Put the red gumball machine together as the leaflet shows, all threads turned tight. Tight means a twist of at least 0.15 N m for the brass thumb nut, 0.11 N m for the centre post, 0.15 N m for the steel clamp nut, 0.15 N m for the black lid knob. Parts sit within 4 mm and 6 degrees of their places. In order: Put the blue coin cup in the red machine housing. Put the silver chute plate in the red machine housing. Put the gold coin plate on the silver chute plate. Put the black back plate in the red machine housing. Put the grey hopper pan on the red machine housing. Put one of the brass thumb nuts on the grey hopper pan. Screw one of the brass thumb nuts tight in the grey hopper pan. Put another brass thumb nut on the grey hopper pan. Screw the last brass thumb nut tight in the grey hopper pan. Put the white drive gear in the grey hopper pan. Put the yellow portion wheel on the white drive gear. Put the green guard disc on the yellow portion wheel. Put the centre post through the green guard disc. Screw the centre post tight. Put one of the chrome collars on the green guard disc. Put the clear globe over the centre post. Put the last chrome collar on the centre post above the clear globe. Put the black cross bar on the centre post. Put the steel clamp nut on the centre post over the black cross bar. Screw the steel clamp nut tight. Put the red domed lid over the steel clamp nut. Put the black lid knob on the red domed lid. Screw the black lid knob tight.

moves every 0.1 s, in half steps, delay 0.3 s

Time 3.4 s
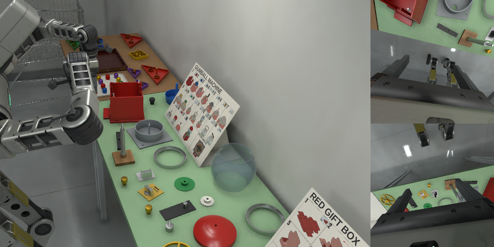C533 R428686536500600500462500593110e445643467 L419692612500600500538500407110e358648649

hold
B504500500
B515500500
B530500500
B544500500
B553500500
B557500500
B557500500
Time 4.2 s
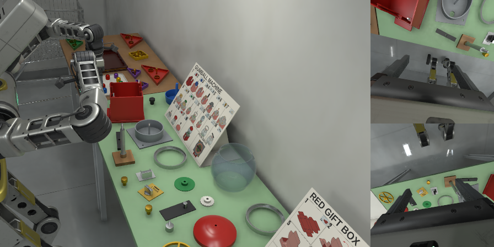C533 R438686540500600500462500593110e456643471 L430692616500600500538500407110e369648653

B552500500
B543500500
B531500500
B517500500
B504500497
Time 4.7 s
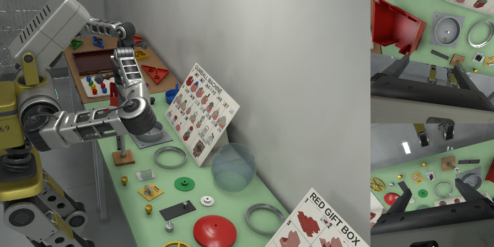C533 R466686551500600500462500593110e483643482 L458692627500600500538500407110e396648664

B498500491
B498500482
B500500473
B501500464
R500500498 L502500498 B501500456
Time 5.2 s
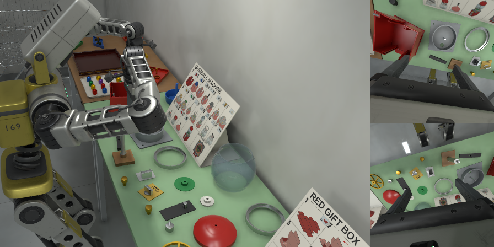C533 R469686550500600500465500594110e485643481 L463692627500600500535500406110e403648665

B501500448
B500500441
B500500435
B500500430
B500500426
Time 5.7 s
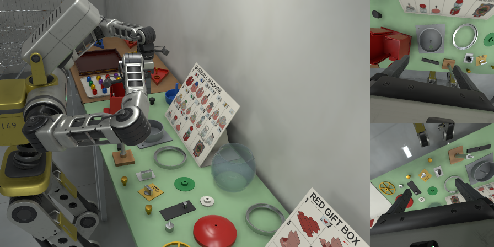C533 R470686535500600500482500598110e473643464 L478692611500600500518500402110e425648660

B500500423
R500500498 B500500421
B500500420
B500500420
B500500422
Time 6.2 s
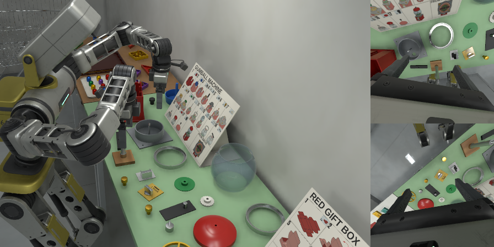C533 R464686511500600500511500599110e447643442 L493692582500600500489500401110e457648643

B500500424
L500500500 B500500428
B500500432
B500500438
B500500444
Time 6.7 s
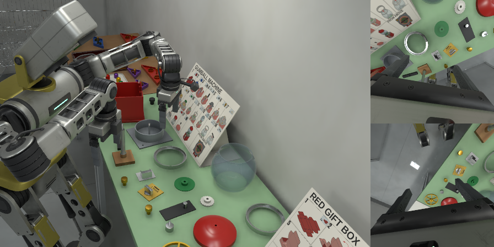C533 R452686489500600500539500592110e415643428 L500692548500600500461500408110e484648618

B500500452
B500500459
R502500502 B500500468
L500500502 B500500477
B500500486
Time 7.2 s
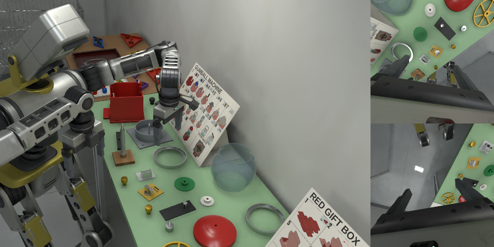C533 R440686476500600500557500582110e391643424 L499692525500600500443500418110e497648596

B499500494
L500500502 B493500500
B483500501
B471500500
R496498503 B459500500
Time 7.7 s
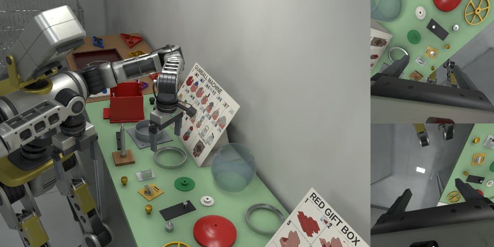C533 R436686474500600500561500579110e385643425 L498692520500600500439500421110e499648591

B450500500
B444500500
B439500500
B436500500
B435500500
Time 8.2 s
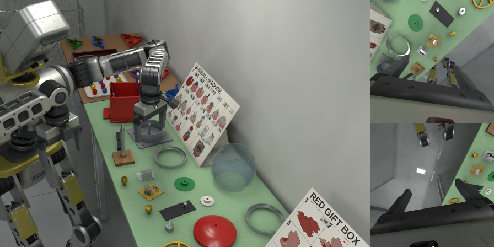C533 R418686489500600500561500579110e367643439 L480692534500600500439500421110e481648606

B437500500
B441500500
B447500500
B455500501
B464500501
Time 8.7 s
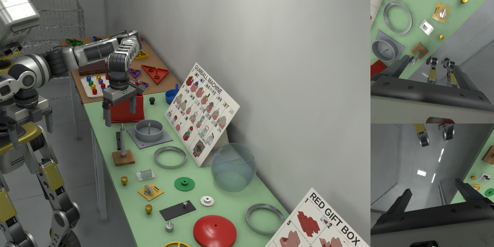C533 R390686510500600500561500579110e340643460 L452692556500600500439500421110e453648627

B475500500
B486500499
B496500501
B501500508
B501500517
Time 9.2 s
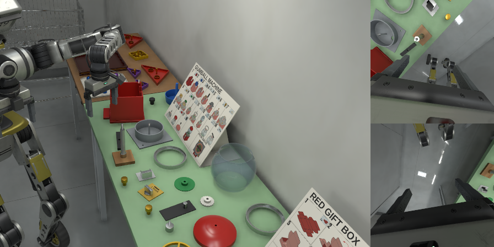C533 R376686521500600500561500579110e325643471 L437692567500600500439500421110e439648638

B500500526
B499500535
R502500502 L500500502 B499500544
B500500552
B500500558
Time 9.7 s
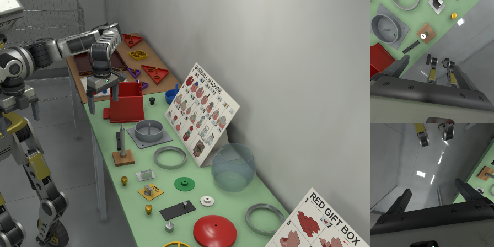C533 R381686525500600500555500584110e335643471 L439692575500600500445500416110e435648646

B500500564
B500500569
L500500502 B500500574
B500500577
B500500579
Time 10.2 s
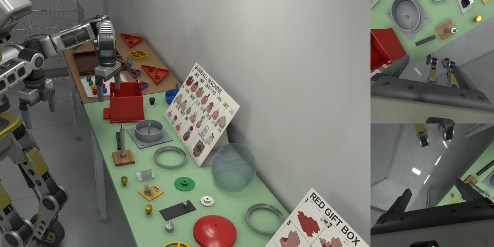C533 R395686540500600500534500594110e361643477 L439692602500600500466500406110e419648670

B500500580
B500500579
B500500578
B500500576
B500500573
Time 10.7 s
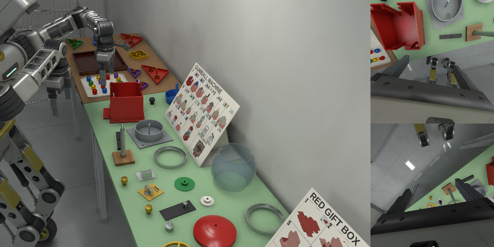C533 R406686563500600500505500600110e393643493 L430692636500600500495500400110e390648695

B500500568
B500500563
B500500556
B500500549
B500500541
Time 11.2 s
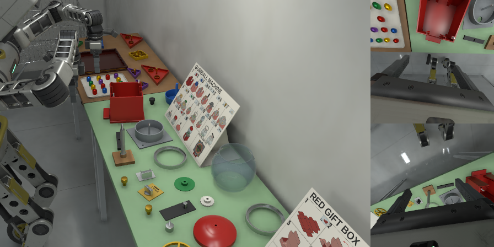C533 R410686586500600500478500597110e416643515 L413692663500600500523500403110e358648709

L502500498 B500500533
B500500524
R500500498 B500500515
B501500506
B510500501
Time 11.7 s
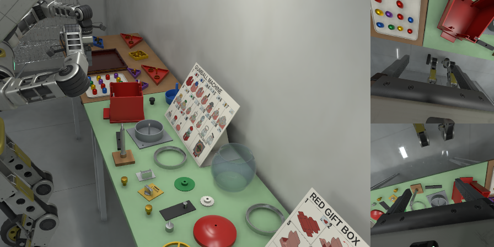C533 R409686599500600500463500593110e426643530 L401692675500600500537500407110e341648712

L502500500 B525500499
B539500500
B545500500
B542500500
L498498498 B531500500
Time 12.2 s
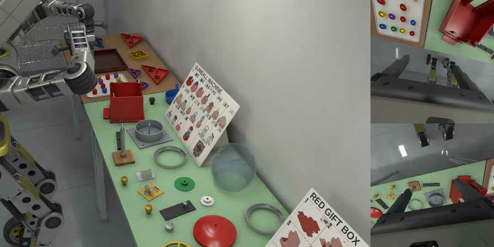C533 R417686603500600500462500593110e435643534 L409692679500600500538500407110e348648716

B514500500
hold
B498500500
B501500500
B503500500
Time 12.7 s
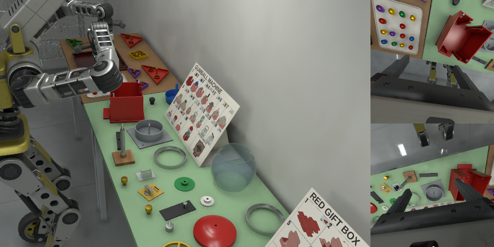C533 R431686608500600500463500593110e448643539 L422692684500600500538500407110e361648721

B504500500
B505500500
B506500500
B507500500
B508500500
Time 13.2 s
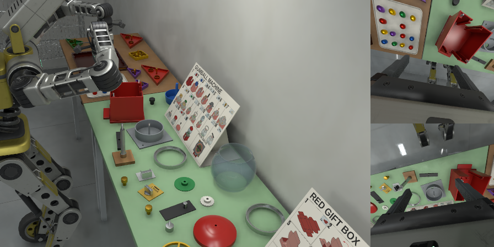C533 R431686609500600500463500593110e449643540 L423692685500600500538500407110e362648722

B508500500
B508500500
B509500500
B510500500
B510500500
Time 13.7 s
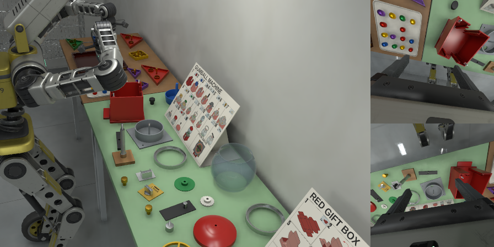C533 R435686610500600500463500593110e453643541 L427692686500600500538500407110e366648723

B510500500
B510500500
B510500500
B511500500
B511500500
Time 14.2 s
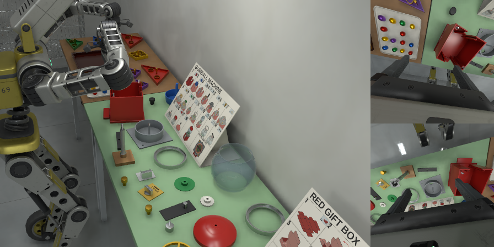C533 R440686612500600500463500593110e458643543 L432692688500600500538500407110e371648725

B511500500
B510500500
B510500500
B510500500
B509500500
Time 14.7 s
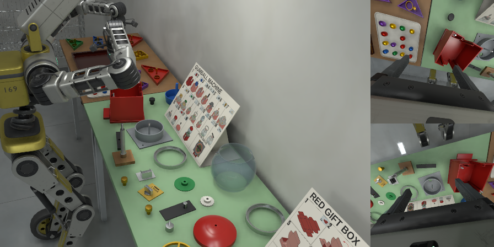C533 R446686615500600500463500593110e464643546 L438692691500600500538500407110e377648727

B509500500
B508500500
B508500500
B507500500
B506500500
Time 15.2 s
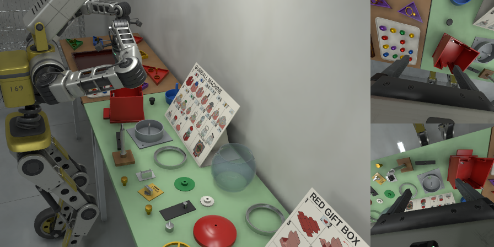C533 R451686616500600500463500593110e468643547 L442692692500600500538500407110e381648729

B505500500
B505500500
B504500500
B503500500
B502500500
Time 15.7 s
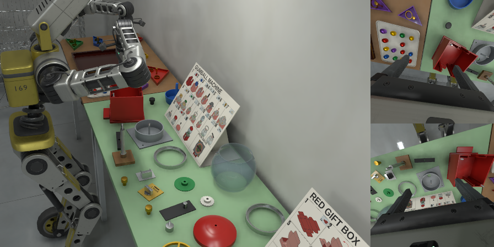C533 R454686618500600500463500593110e471643549 L445692694500600500538500407110e385648731

hold
hold
hold
hold
hold
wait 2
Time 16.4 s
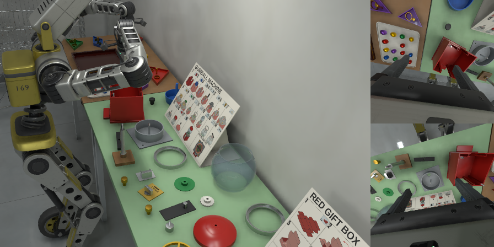C533 R455686618500600500463500593110e472643549 L446692694500600500538500407110e385648731

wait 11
R509504482 L518510500502498498460
R519508460 L537520503503496495460
R528514437 L558532503507492493460
R535518422 L574540504508490488470
R539520409 L587546505507490486500
R542520404e461528404 L593548506509490486500
R544522404 L595550506509488486500
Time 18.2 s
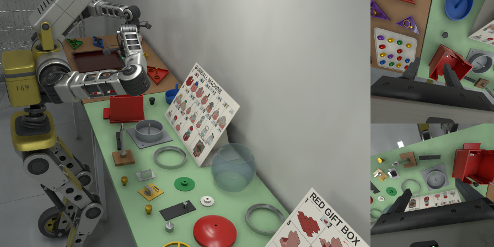C533 R460689605500600500463500593110e470648535 L458699695505600504543502410040e393650728

R544522404 L595550506507488484500
R541520406 L595550506507488484500
R539518411 L593550506509488484500e555522457
R535516422 L587546505507490484500e550520455
R528514435 L578540505505492485500
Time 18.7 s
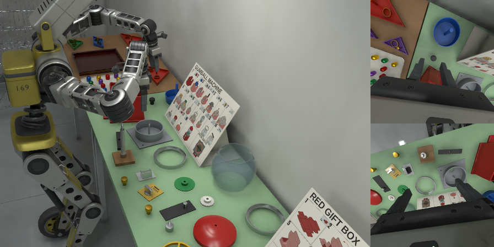C533 R472695579500600501462499593110e457658511 L484712697517598513552502415040e409656719

R521510453 L566536505506492487500
R516508466 L550532506504494491500
R509504482 L530528506
L513522506
L505512503
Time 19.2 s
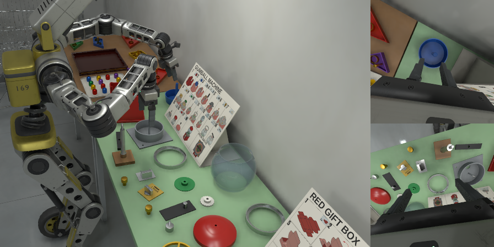C533 R480698563500600500462499593110e448662501 L503723698526594520559500419040e420662708

L502504502
hold
L500500500
hold
L500500500
hold
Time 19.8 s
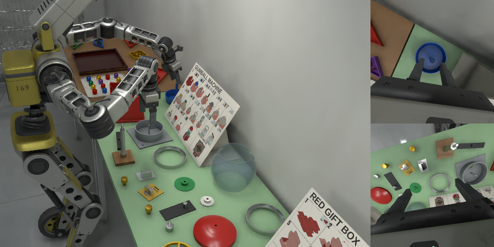C533 R480698562500600500463500593110e447663501 L505727699527594520559500419040e422664706

hold
L503514504500498498500
L507530507
L510538508
L509536506
L507528505
L505518505
L505508503
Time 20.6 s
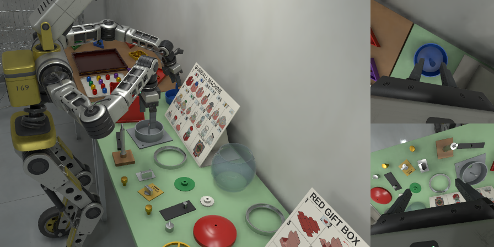C533 R480698562500600500463500593110e447662501 L507733700528594520560500420040e423669705

hold
hold
hold
L500500500502500500460
hold
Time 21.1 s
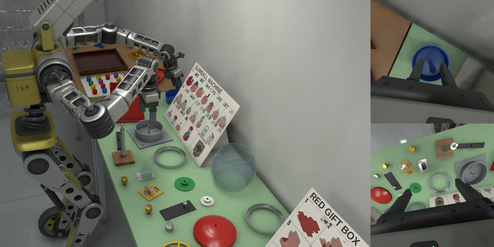C533 R480698562500600500463500593110e447662501 L508736701528594520560500420040e423670704

L500500498500500500500
hold
hold
hold
L498480500
L491458498498496500500
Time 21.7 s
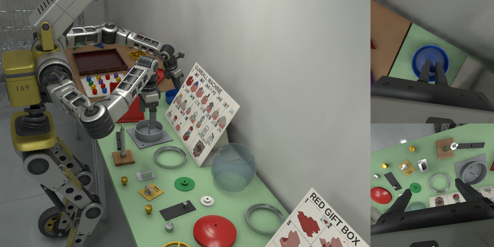C533 R480698562500600500463500593110e447662501 L508736701528594521560500420013e424670703

L475440485498486500500
L456430474496478503500
L445422468496472503500
L438420465496468503500
L436420464497468505500
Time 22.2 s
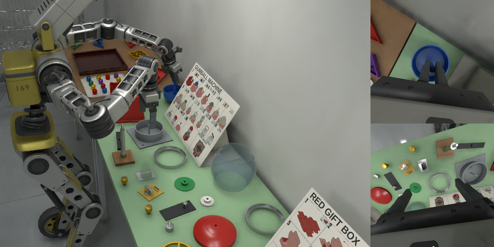C533 R480698562500600500463500593110e447663501 L503724698525594522567499426013e421663707

L436418464497468505500
L435418462498466502500
L433424460498464502500
L424442456498460502500
L413462450500456502500e485464499
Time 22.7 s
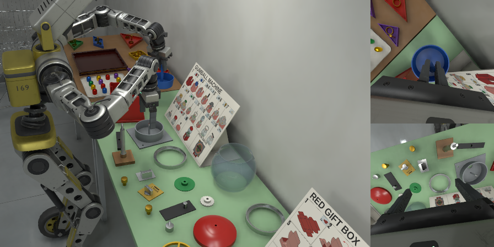C533 R480698562500600500463500593110e447663501 L486702688516595526586499449013e415649711

L406480447502452502500e489468496
L406492445502450502500e493474493
L410502446502452502500e493464485
L417510451504458501500e497464482
L433522462504466501500e503482485
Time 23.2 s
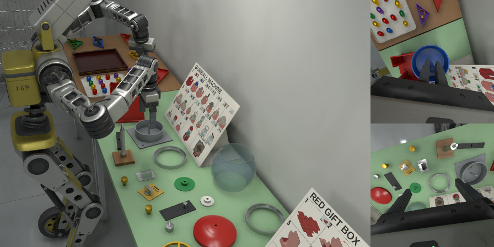C533 R480698562500600500463500593110e447663501 L462693674504595531599500488013e411640711

L454532472502476502500
L475532485500486502500
L491526494
L500516500
hold
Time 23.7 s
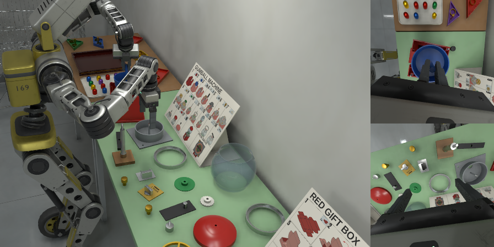C533 R480698562500600500463500593110e447662501 L447699665494594534599500516013e412636707

hold
L500500500
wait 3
L500502498502500500500
L502506498
L502508500
L500508500
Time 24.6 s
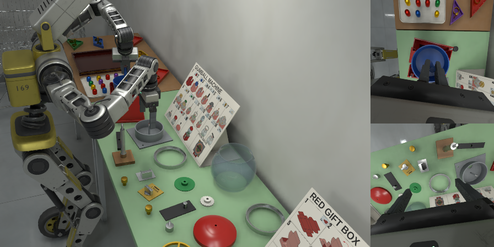C533 R480698562500600500463500593110e447662501 L447701665494594533599500516013e413637707

L498510500
L500510500
L500508500
L500506500
hold
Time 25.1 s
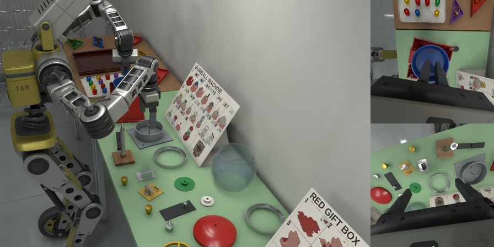C533 R480698562500600500463500593110e447662501 L447704665494594534599500516013e414639707

hold
hold
L500516500
L500536500
L500548500
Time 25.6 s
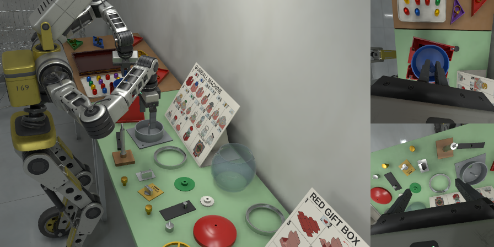C533 R480698562500600500463500593110e447662501 L447705665494594534599500516013e414639707

L500550498
L500550498
L500550500500500498500
L500552502
L500552500
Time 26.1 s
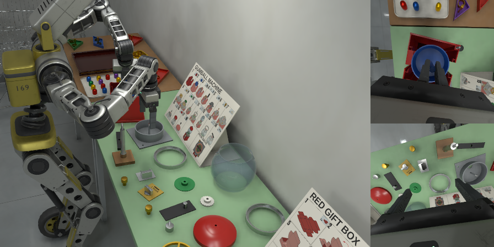C533 R480698562500600500463500593110e447662501 L447717665494594534599500516013e417645707

L500548500
L500544500
L500536500e509512492
L500524500e507506493
L500510500
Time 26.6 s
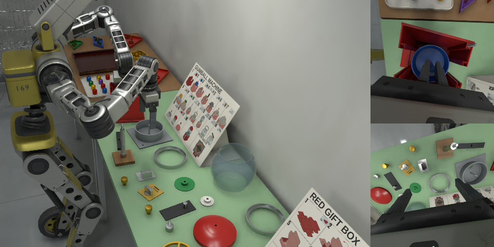C533 R480698562500600500463500593110e447662501 L447731665495594534599500516013e420653707

L500504498500500500500
hold
hold
L500500500500500500500
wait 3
L500500500500500500513
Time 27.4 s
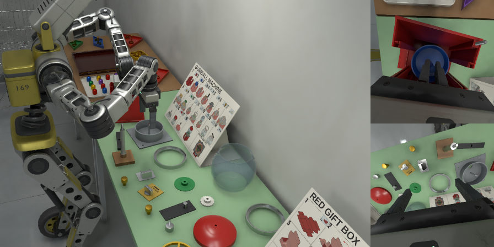C533 R480698562500600500463500593110e447662501 L447733665495594534599500516013e420653706

hold
hold
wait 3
R500508498495512497460 L500482500
R499516496491524496460 L498460500
R498526492488536492461 L496434503
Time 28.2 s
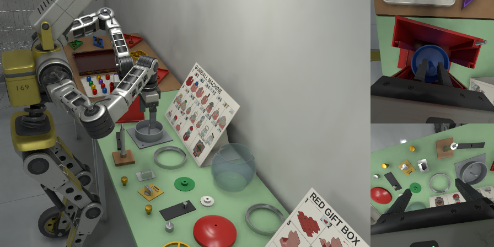C533 R480698562500600500463500593110e447662501 L447733665495594534599500516026e420653706

R498532490486546489500 L496418513498500498500
R496536491483554487500 L485426540494500499500
R496538491483556485500 L473444571490502500500
R496538493484556481500 L469460590485502499500
R496538491484556479500 L466470594484502499500
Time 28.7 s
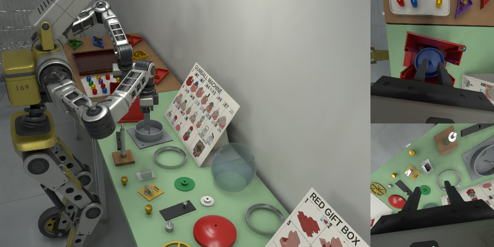C533 R479706560506599487499513599059e449663502 L445716669495595532599499516026e413645712

R496538489485556476500 L464476595485502499500e385510568
R498538490487556474500 L464476595485500499500
R496538491488554472500 L464474595485500499500
R496538491488554470500e522508520 L466476596485502499500
R496538491489554465500e523510522 L468476594485502499500
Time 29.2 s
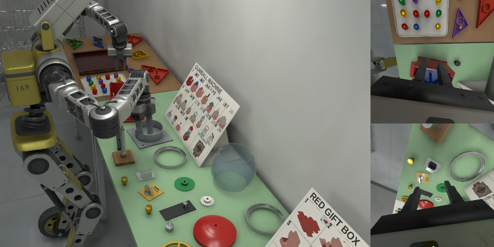C533 R478716558514593467553521582059e453666506 L436707694497598518599500514026e383647731

R496542491491550465500e521516524 L468478588487502498500
R496556493492542469500e521526522 L472480575489502498500
R499568494495532474500e519526525 L478482563489500498500
R501568494497518486500 L483488548492500500500
R501560494 L488490533
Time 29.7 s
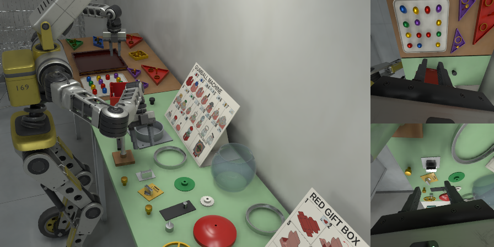C533 R477729555522584450588505547059e459670512 L427701719500600504599500512026e358655737

R502544491 L493494518498500500500
R504526489
R503512493
R502504498
hold
